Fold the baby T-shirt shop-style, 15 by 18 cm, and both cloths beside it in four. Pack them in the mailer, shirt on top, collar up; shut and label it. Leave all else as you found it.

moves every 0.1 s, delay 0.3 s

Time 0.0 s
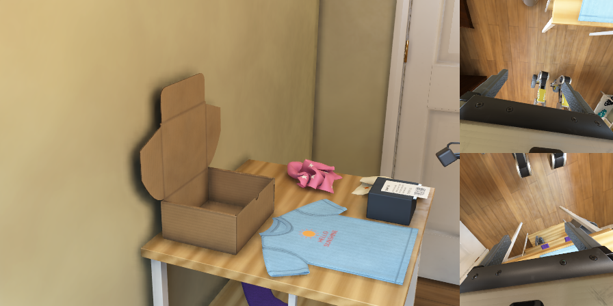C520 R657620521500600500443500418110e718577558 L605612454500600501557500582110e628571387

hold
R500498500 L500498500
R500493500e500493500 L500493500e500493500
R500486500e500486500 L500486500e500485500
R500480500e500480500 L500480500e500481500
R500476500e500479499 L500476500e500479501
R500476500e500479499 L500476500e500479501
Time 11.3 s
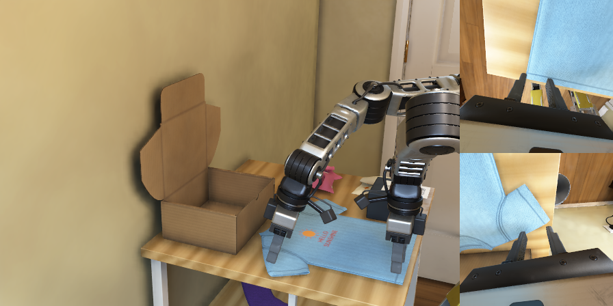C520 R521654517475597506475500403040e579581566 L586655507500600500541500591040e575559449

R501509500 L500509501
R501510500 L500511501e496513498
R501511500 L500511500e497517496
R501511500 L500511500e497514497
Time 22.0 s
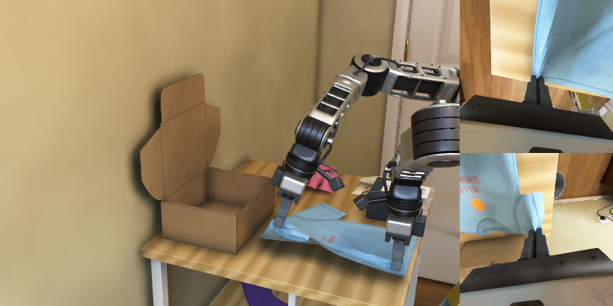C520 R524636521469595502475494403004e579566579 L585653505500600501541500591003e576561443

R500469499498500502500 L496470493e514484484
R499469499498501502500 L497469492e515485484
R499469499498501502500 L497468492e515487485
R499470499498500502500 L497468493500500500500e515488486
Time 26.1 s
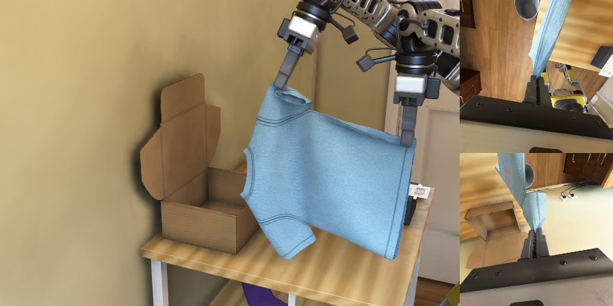C520 R521560515458590486476474406004e591538571 L578580489500600500541500591003e604537423

R501518503502499498500 L503518506
R504516508502499498500 L506515510
R506512514502500498500 L507511515
R509508519502500498500 L509508520e495491514
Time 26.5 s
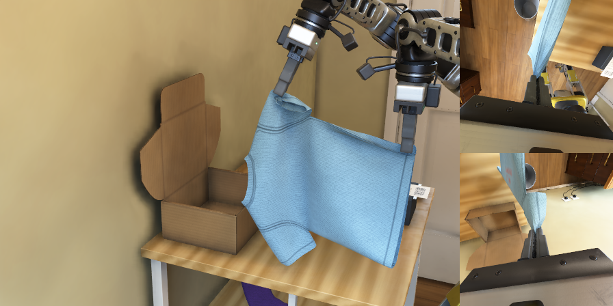C520 R521565515459590488476476406004e590539572 L579585490500600500541500591003e603538423

R511507523 L511507523
R511506524502500499500 L511506523
R510507524502500498500 L511507523
R510510521502500498500 L509510521
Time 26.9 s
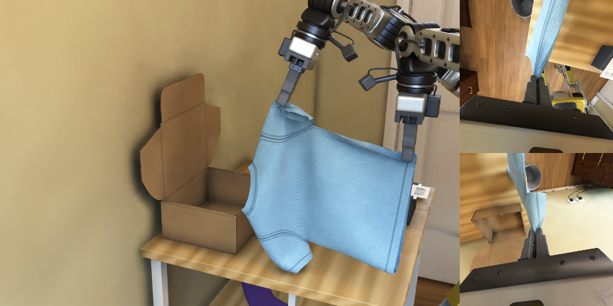C520 R524571521461592490476480405004e589540580 L582590496500600500541500591003e600536427

R509512519502500498500 L508512519
R508514517503500498500e503500516 L508513517
R508515517503500498500e503500516 L508514516
R508515516502500498500e503503516 L508516516
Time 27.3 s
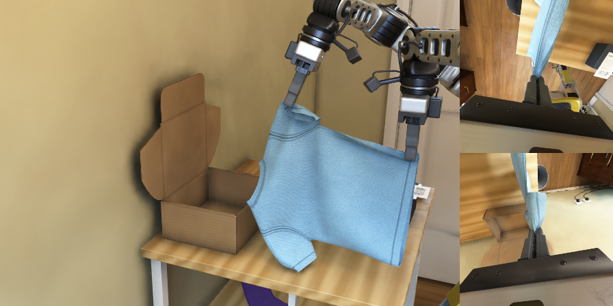C520 R529574531463593493476483405004e590540592 L586594506500600500541500591003e597533435

R507517516502500498500 L507517517
R507518516502500498500 L507517516e494497520
R507517516502500498500 L508516516
R508516516503500498500 L508516516
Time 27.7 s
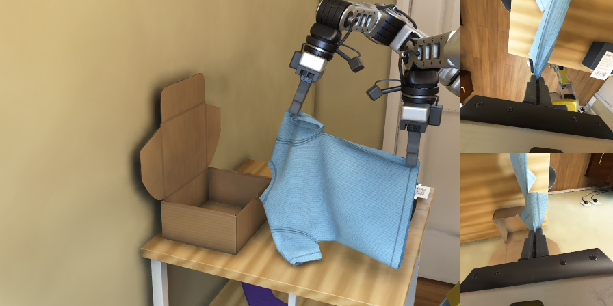C520 R532580538465594496475487404004e591540599 L590600514500600500541500591003e593532443

R507517516503500498500 L507517515
R507518516502500498500 L507517515
R507517515502500497500 L507517515
R507517515502500497500 L507517515
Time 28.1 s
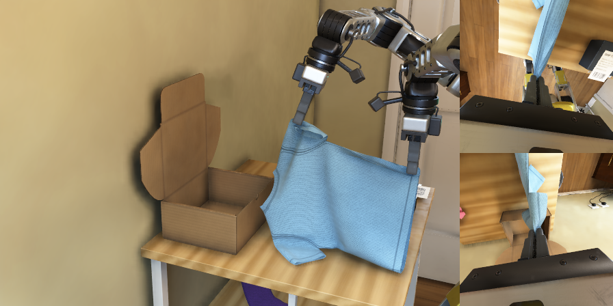C520 R535588545468595500475491404004e592543606 L593608521500600500541500591003e590531453

R507518515503500498500 L506517515
R506518515503500498500 L506517515
R506517514502500498500 L506517514e498502523
R505514511502500498500 L505514511
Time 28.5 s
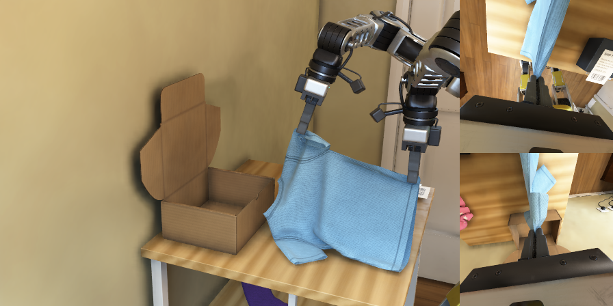C520 R538596552472596503475495403004e593546611 L596615527500600500541500591003e586532462

R504510508 L504510508
R502505504501500499500 L502505504
hold
hold
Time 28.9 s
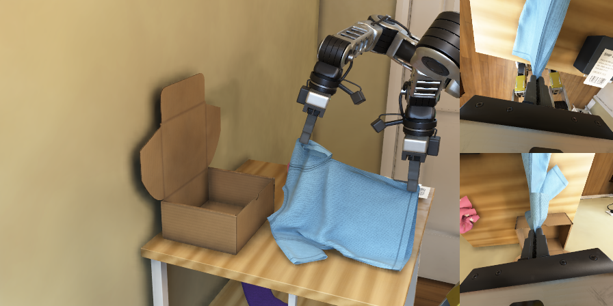C520 R541603558474596506475499403004e594549616 L599622533500600500541500591003e585533472

hold
hold
hold
hold
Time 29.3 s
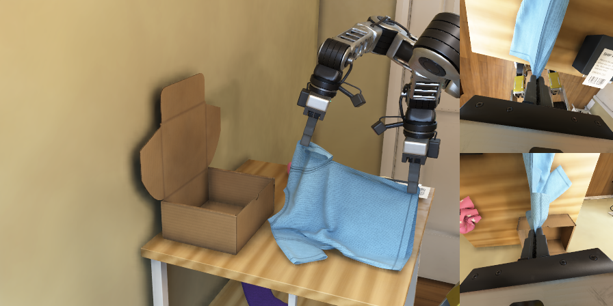C520 R542605559475597507475500403004e594549616 L599624535500600500541500591003e585534473

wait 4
R502502504 L502502503
R504504509 L503504506
R506507515 L504506509
R507508518e510502516 L505508511
R507509519e511502516 L506509512
R508510519 L506509512
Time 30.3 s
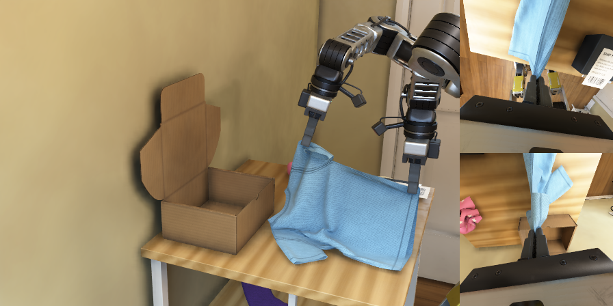C520 R542605561475597507475500403004e595550618 L600625536500600500541500591003e585534475

R508511519 L506509512
R507511518 L506510511
R507511517 L505511511
R507512517 L505511511
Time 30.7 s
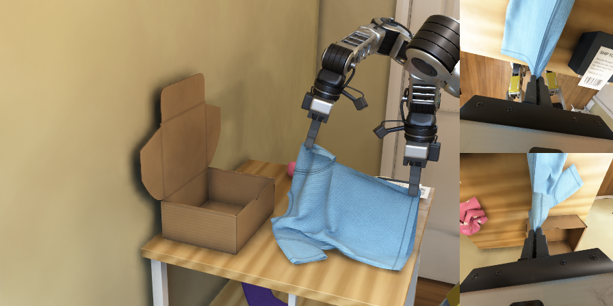C520 R546609569475597506475500403004e600551625 L602628541500600500541500591003e584536482

R507513517 L505511510
R507513517 L505511510
R507513516 L505512510
R507514516 L505512510
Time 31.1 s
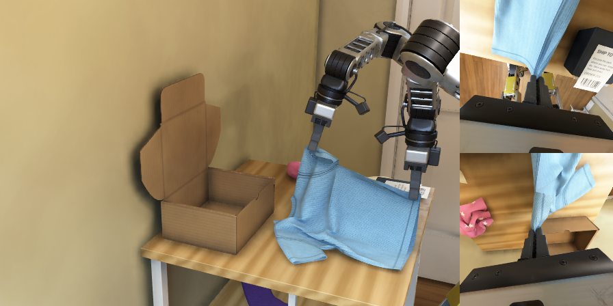C520 R549614577475597507475500403004e604555632 L605633546501600500541500591003e584538489

R507515515 L505513509
R507515515 L505514509
R506516515 L504514509
R506516514 L504514508e496515510
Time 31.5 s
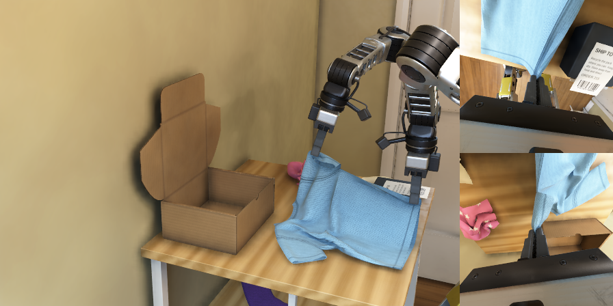C520 R552621584475597507475500403004e609559638 L607638550501600500541500591003e585542496

R505513511 L503511507e494517507
R503509508 L503508505e495513504
R502505504 L502504502500500501500e498507502
Le500502501
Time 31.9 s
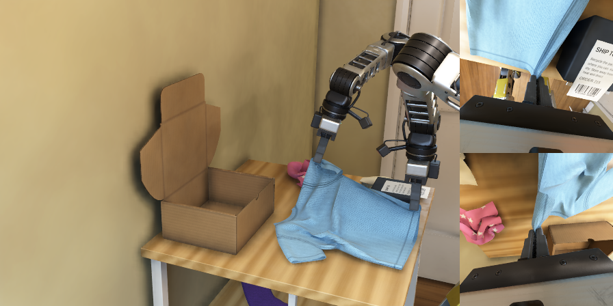C520 R555628591475597506475500403004e613563642 L609644554501600500541500591003e584547501

hold
hold
hold
R499504500 L501503502
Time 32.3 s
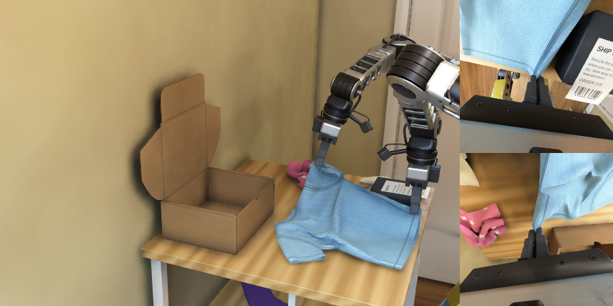C520 R556630593475597507475500403004e615565644 L609647555500600500541500591003e583550503

R499509500 L501506504e496510502
R500514500 L502508505e495515503
R500517499 L503509506e497514505
R500517499 L503510506e498513506
R499516499 L503510504e497512503
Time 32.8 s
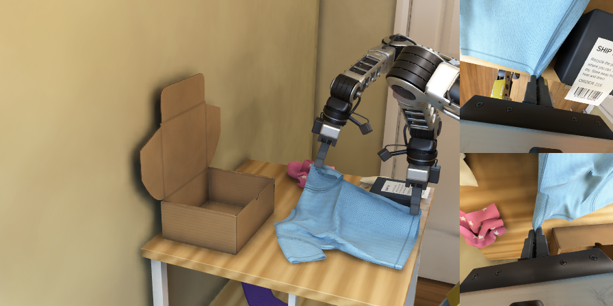C520 R556632593475597507475500403004e615565643 L610648556500600500541500591003e583552503

R498515497 L501509502e497513502
R498514495 L500508501e496511499
R497512492 L500507500e496511499
R495511488 L500506500e496511498
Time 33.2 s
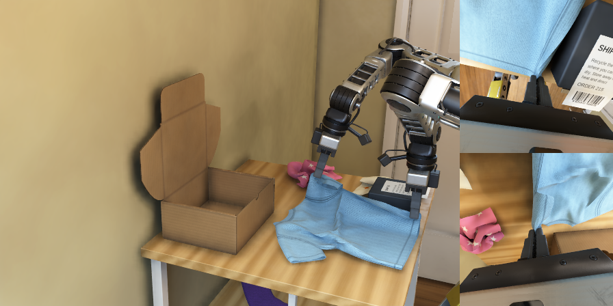C520 R555639592475597507475500403004e613567643 L611652559500600500541500591003e581558506

R494510486 L500506500e496512498
R493510485 L500505500e497512499
R493509485 L500504500e497509498
R493510486 L500504500e497510498
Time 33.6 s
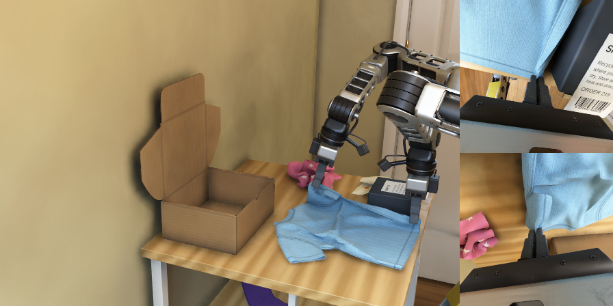C520 R554645589475597507475500403004e608569640 L611655559500600500541500591003e580564505

R494510487 L500504500e496510496
R494510487 L500505499e497510497
R494510487 L499504499e496509495
R494510487 L499503498e497508496
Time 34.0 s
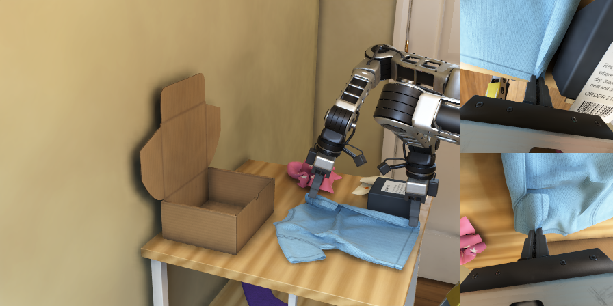C520 R551649582475597507475500403004e602571635 L611657559500600500541500591003e578568504

R495510487 L498503498e496509494
R494509488 L499503498e496510494
R495508490 L499502498e497509495
R497506493 Le498507496
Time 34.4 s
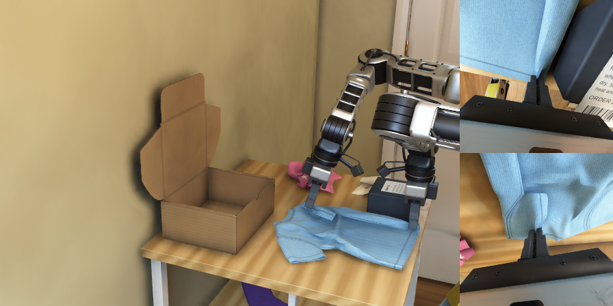C520 R548654576475597507475500403004e596573630 L610659558500600500541500591003e577572503

R499503496e497499496 L500501499
hold
hold
hold
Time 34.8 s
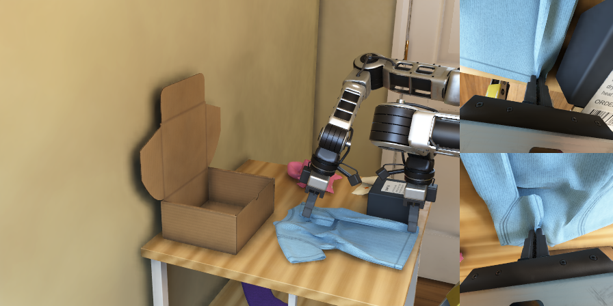C520 R546658572475597507475500403004e593575626 L610660557500600500541500591003e576577501

hold
R499500499
R497500497 L499500499
R496501495 L498501497
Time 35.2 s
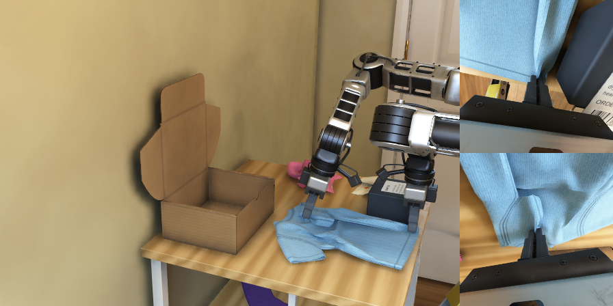C520 R546658572475597507475500403004e592574625 L610660557500600500541500591003e576576501

R496501493500500500510 L498501496500500500510
R496501493500500500506 L498500495500500500506
R497501493500500500511 L497500494500500500507
R497500493 L497500493
